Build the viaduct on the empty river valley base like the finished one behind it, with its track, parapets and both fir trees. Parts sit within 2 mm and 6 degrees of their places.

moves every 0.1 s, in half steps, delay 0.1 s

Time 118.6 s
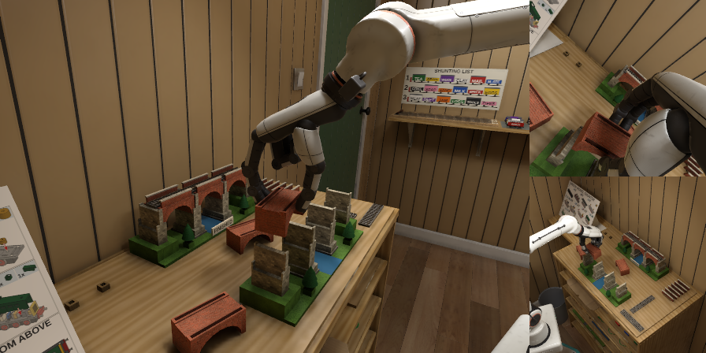C519 R509558387499600504412497548051t522530676i533602678m509602678r486561579l469560572e641487346

R501518502
hold
R503498501502500499500
R503498501
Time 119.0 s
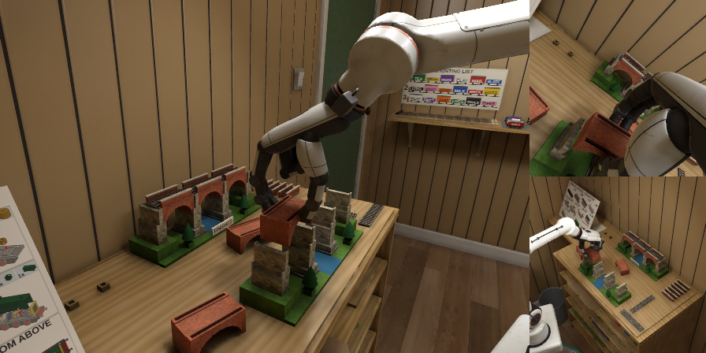C519 R511562387501600504416499554051t522530676i533602678m509602678r486561579l469560572e641487346

hold
hold
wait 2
R501500502
hold
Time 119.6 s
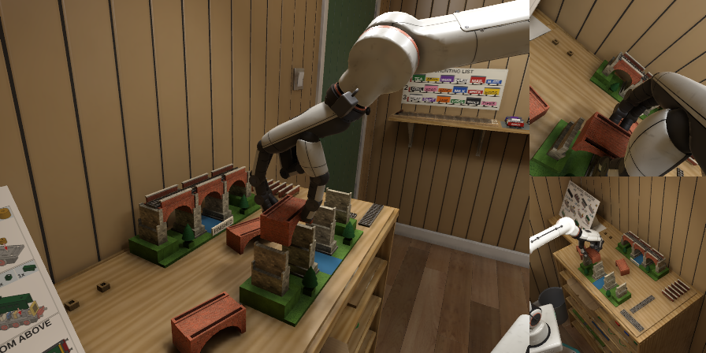C519 R511562387502600505416499555051t522530676i533602678m509602678r486561579l469560572e641487346

hold
hold
R502502499
R502508499
R502510499
